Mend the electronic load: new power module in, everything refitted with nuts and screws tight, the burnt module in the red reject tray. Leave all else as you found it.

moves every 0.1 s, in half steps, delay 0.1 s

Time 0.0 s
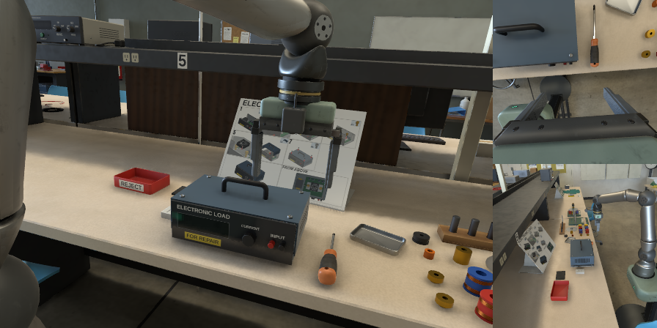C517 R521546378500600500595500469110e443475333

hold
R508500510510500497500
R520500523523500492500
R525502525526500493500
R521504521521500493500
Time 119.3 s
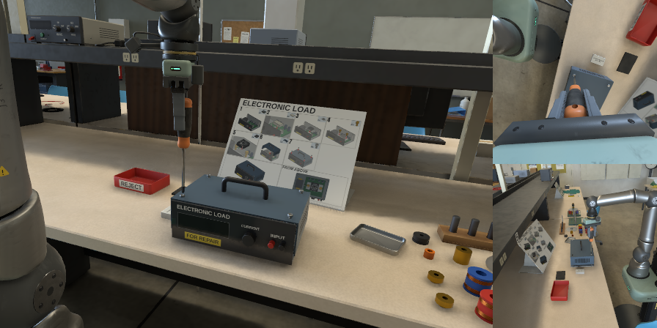C517 R468534414501600501505499600031e433473331

R503498501501616502500
R503500501500616500500
R503500501500618500500
R503500501501618502500
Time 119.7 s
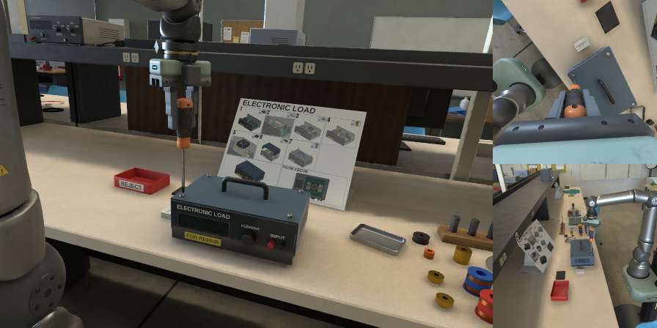C517 R469534415501600501580499560031e432473331

R503500498501616502500
R503500498500616500500
R503500498500616500500
R502498499501616502500
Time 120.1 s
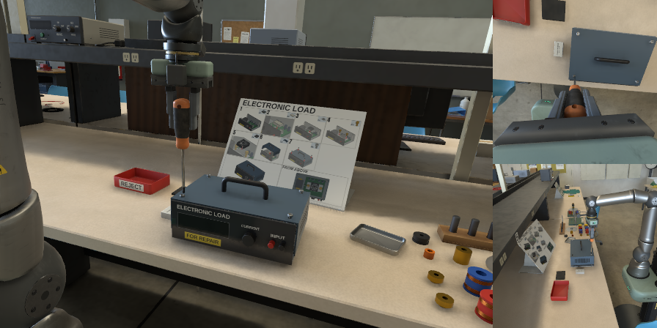C517 R470534415501600500597499475031e431473332

R501498497501618502500
R501500497501618502500
R500500496501616502500
R500500496500616500500
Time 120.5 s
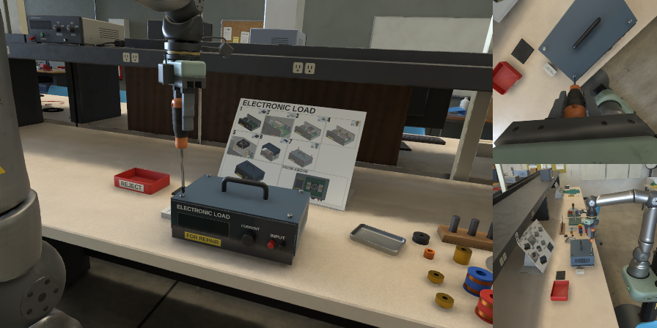C517 R470534414500600501541500409031e431473332

R498500497500616500500
R499500498501616502500
R497500499501618502500
R497500499500618500500
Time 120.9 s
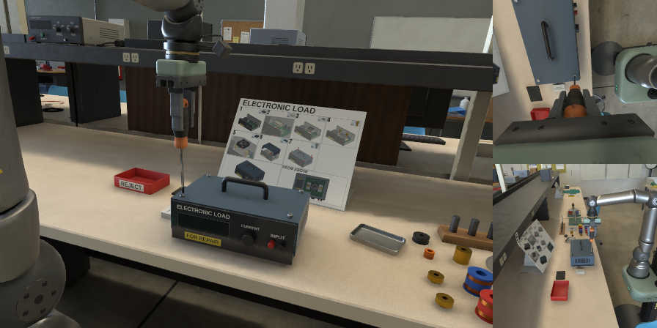C517 R470534413500600501456501410031e430473332

R496500497500616500500
R497500499500608500500
R498506501500568500500
R500514500500516500500
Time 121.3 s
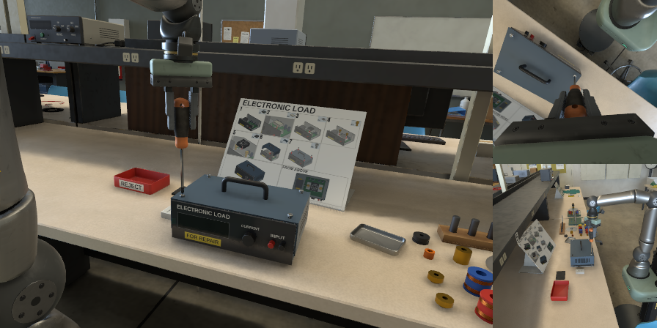C517 R469534413500600500404500471031e429473332

R502510499500454500500
R503504501500406500500
R503504501499386498500
R503504501499382498500
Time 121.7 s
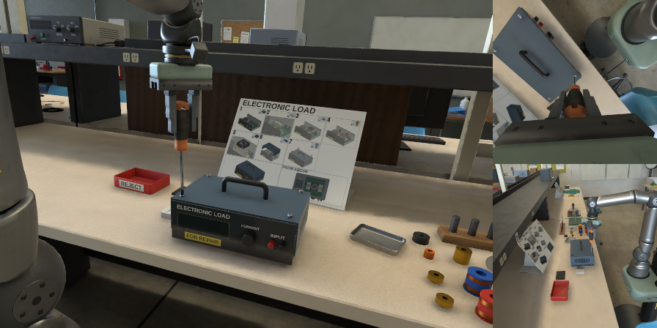C517 R469536413500600500425500434031e429473332

R504504503499382498500
R504504503499384498500
R504504503499382498500
R502504503499382498500
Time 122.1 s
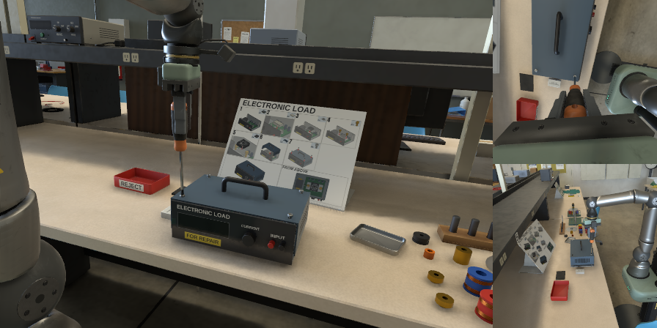C517 R470535414500600501504501400031e430473332

R502504503499382498500
R502504503499382498500
R502504503499382498500
R499504503501382497500
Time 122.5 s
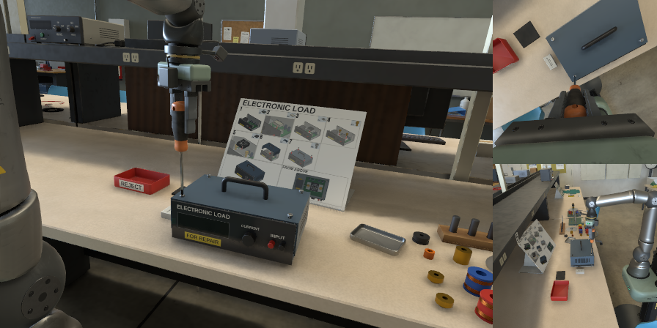C517 R470535414499600500580501441031e431473332

R499504503501384497500
R499504503501382497500
R499504503501382497500
R498504501501382497500
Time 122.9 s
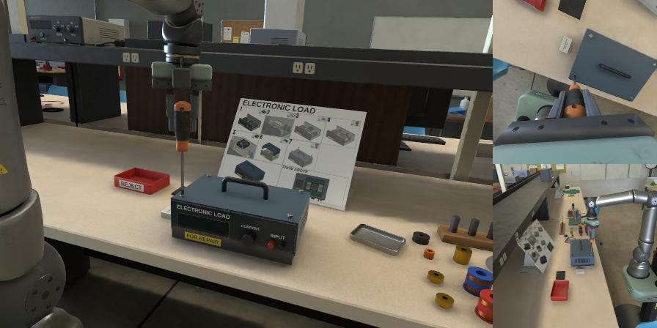C517 R469535415499600500597501525031e432473332

R498504501501382497500
R498504501502382499500
R500504500502382499500
R499504498502382499500
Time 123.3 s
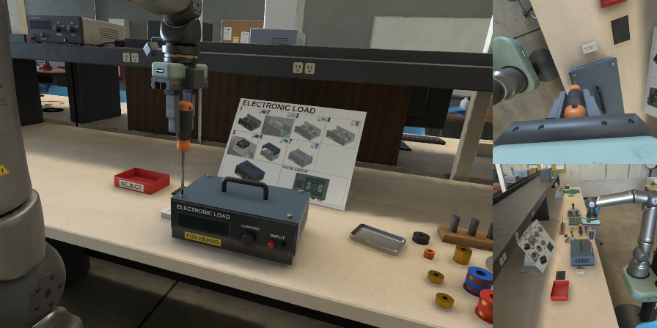C517 R468535414500600500542500591031e432473332

R499504498502382499500
R499504498502390499500
R500504500502432499500
R501504502502476499500
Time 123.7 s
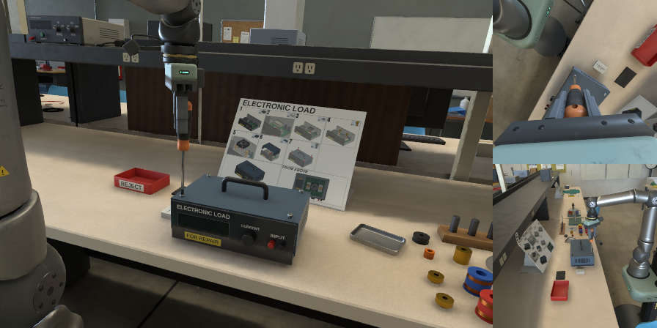C517 R468535414500600500463500593031e433473331

R501504502
hold
R501502502
R501496502
R501488502500508500500
R499488503500550500500
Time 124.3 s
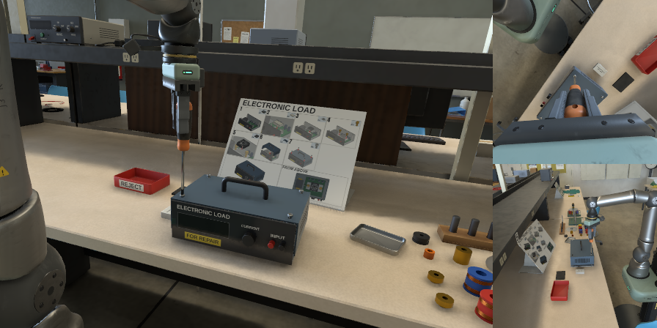C517 R468535414500600500458500591031e433473330

R499496503500594500500
R502500503500612500500
R502500503501616502500
R503500501501616502500
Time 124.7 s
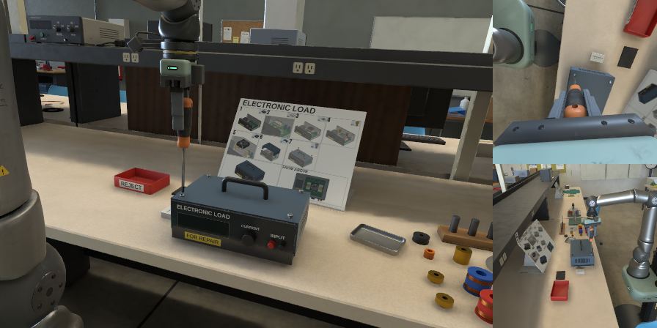C517 R468534415501600500516500599031e432473331

R503500501500616500500
R503500501500616500500
R503500501500616500500
R503498498500618500500
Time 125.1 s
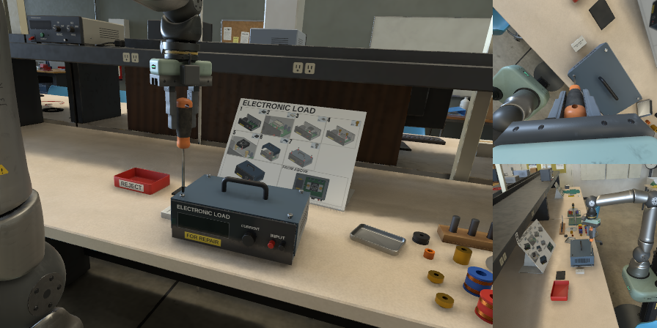C517 R469534415500600500586499550031e432473332

R503498498500618500500
R503500498501616502500
R503500498501616502500
R501500497500616500500
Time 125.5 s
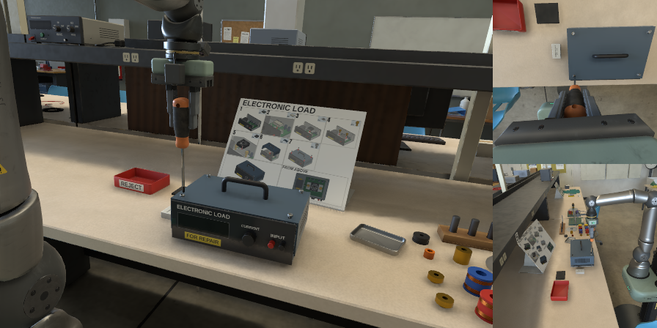C517 R470534414500600500593500464031e431473332

R500500496500618500500
R500500496501616502500
R501500497501616502500
R499500498500618500500
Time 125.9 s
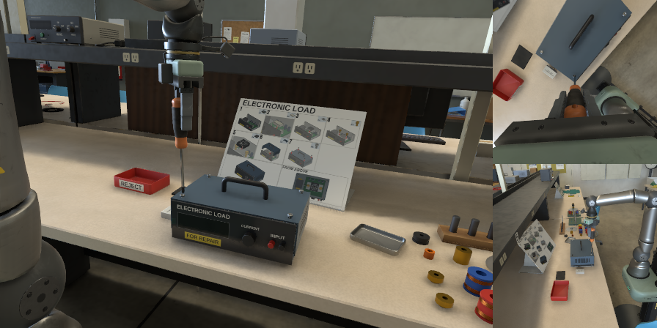C517 R470534414500600500531500405031e430473332

R496500497500618500500
R496498497500616500500
R496498497500616500500
R497500499502616499500
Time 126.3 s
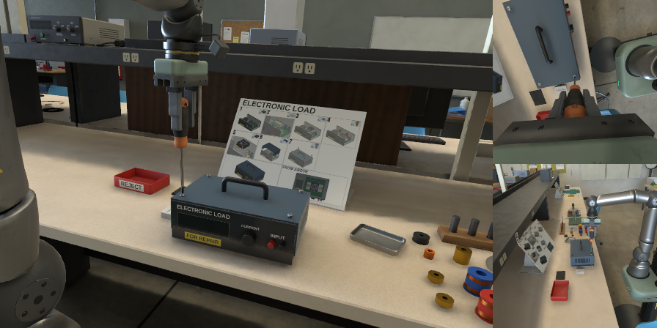C517 R469534413500600500446500416031e430473332

R497502499503608501500
R498508501501568502500
R500514500500516500500
R503510501499454498500
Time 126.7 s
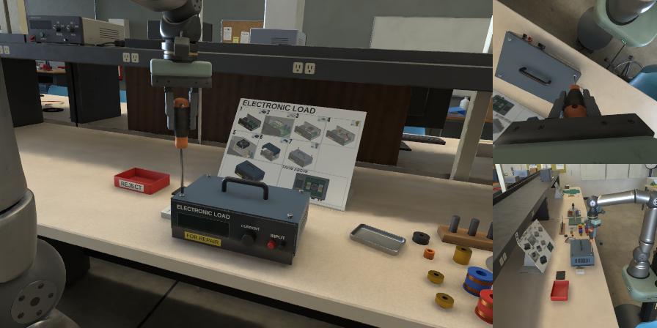C517 R469534413500600501404500473031e429473332

R503504501499408498500
R503504501499386498500
R504504500499382498500
R504504503499382498500
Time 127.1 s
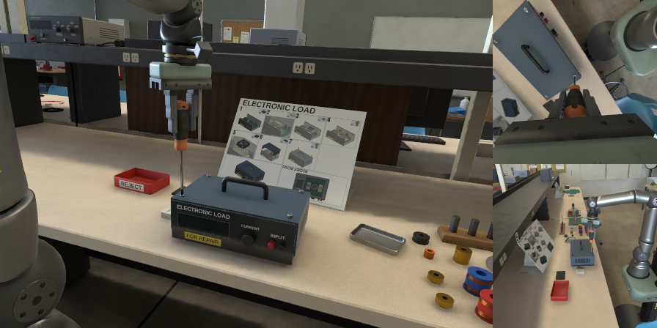C517 R469535413500600501433501426031e429473332

R504504503499382498500
R504504503499382498500
R502504503499382498500
R502504503499382498500
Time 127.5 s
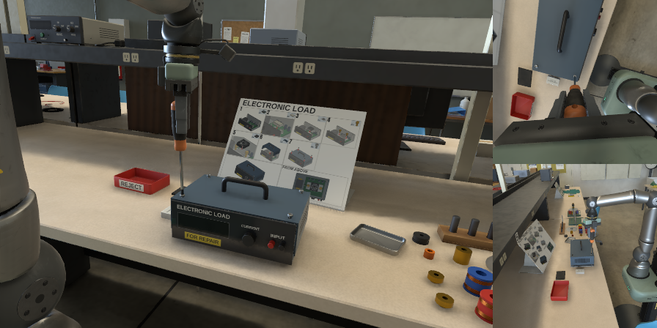C517 R470535414500600501515501401031e430473332

R502504503499380498500
R500504504499380498500
R499504503501382497500
R499504503501382497500
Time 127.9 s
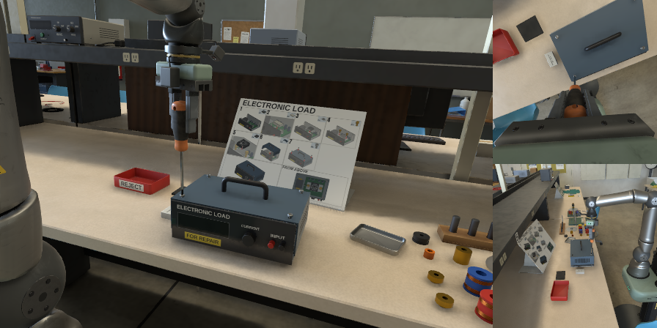C517 R470535414500600500586500449031e431473333

R499504503501382497500
R499504503501382497500
R498504501501380497500
R498504501501382497500
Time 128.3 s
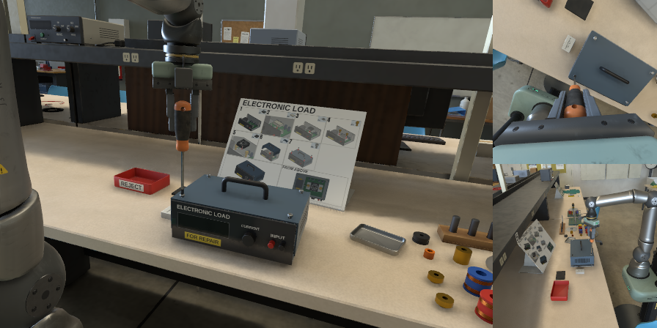C517 R469535415500600500594500535031e432473332

R498504501502382499500
R500504500502382499500
R499504498502380499500
R499504498502380499500
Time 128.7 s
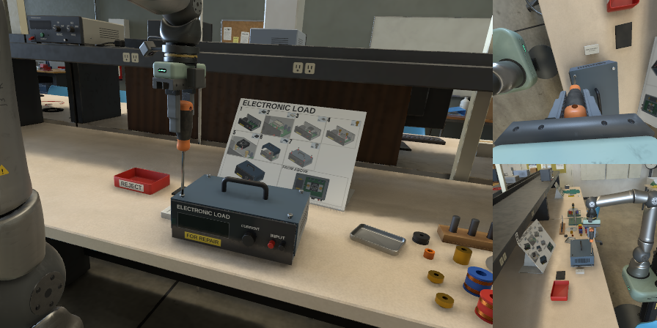C517 R468535414500600500532500595031e432473332

R499504498502390499500
R500504500500432500500
R501504502500474500500
hold
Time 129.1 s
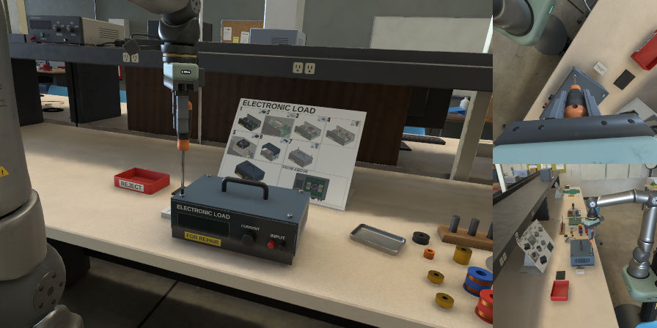C517 R468535414500600500461500592031e433473331

hold
R500496500
R498488501502508499500
R499488503502548499500
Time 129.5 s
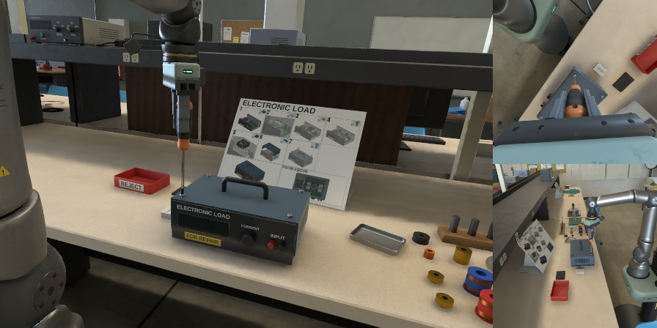C517 R468535414500600500459500591031e433473331

R501496502500592500500
R502500503501614502500
R502500503501616502500
R503500501500616500500
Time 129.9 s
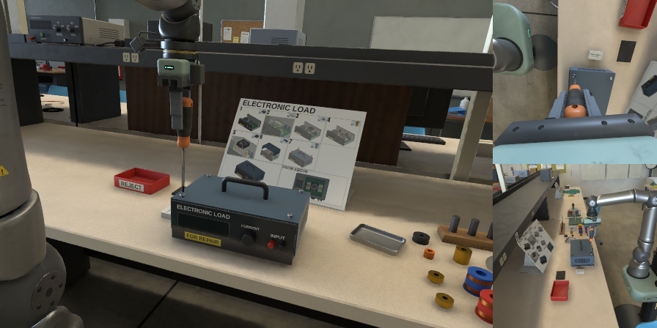C517 R468533415500600501527499596031e432473331

R503500501498616501500
R503498501501616502500
R503500501500618500500
R503500498500618500500
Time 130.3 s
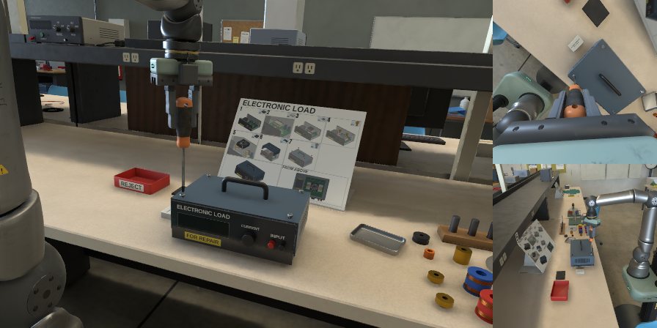C517 R469533415500600501591499540031e432473332

R504500500500616500500
R503498498501616502500
R501500497501616502500
R501500497500616500500
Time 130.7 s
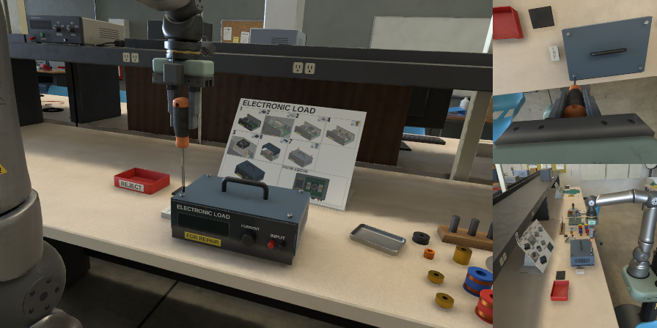C517 R470533414500600500589500454031e431473332

R501500497500618500500
R501500497501618502500
R500498496501616502500
R498498497500616500500
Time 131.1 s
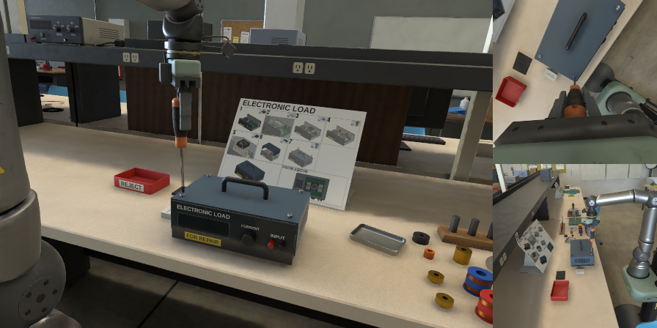C517 R470534414500600500520500402031e430473332

R496500497500616500500
R496500497500616500500
R497500499500618500500
R497500499500618500500
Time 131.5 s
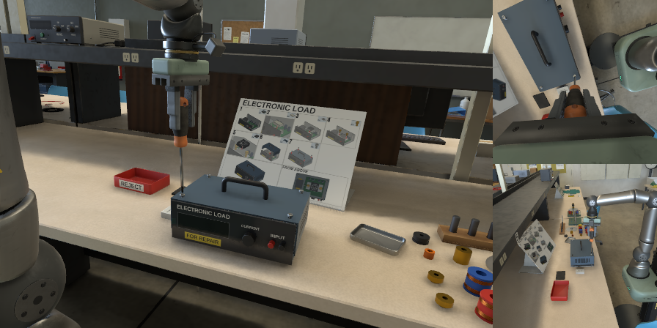C517 R469533413500600500437500422031e429473332

R497502499503608501500
R499508498502566499500
R500514500500516500500
R501510502500456500500
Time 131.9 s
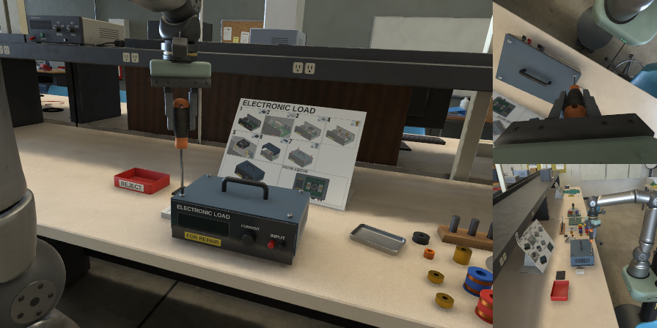C517 R469535413501600501403501474031e428473332

R503506501500406500500
R503504501499384498500
R504504503499382498500
R504504503499382498500
